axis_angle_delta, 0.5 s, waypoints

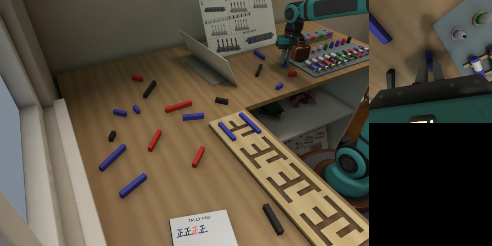R 517 -179 25, 0 1 -100, -68 -73 0, 13. Base. Camera 92 987 644, 51 -56 -66, -74 -67 -1

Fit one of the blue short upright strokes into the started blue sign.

position: -1.9 7.1 5.9; rotation: -0.04 -0.02 -1.00 9.1; gripper: 0.0
base: 0.0 0.0 0.0
